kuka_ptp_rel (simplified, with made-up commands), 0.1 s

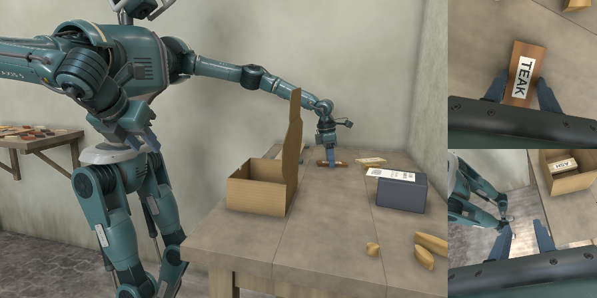R joints 74 93 -83 107 135 -76 -90, 337 -341 201, -4 71 -70, 100 6 1, 38. L joints 79 26 -114 31 -73 57 -161, 645 360 14, 17 4 -98, 25 -97 0, 49. Torso joints 467. Base. Camera 747 -858 346, -40 89 -23, 91 41 -1

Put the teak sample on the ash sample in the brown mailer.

L: PTP_REL {A1 0.02, A2 0.01, A3 -0.02, A4 0.07, A5 -0.03, A6 -0.01, A7 0.09}
L: GRIP(38.0)
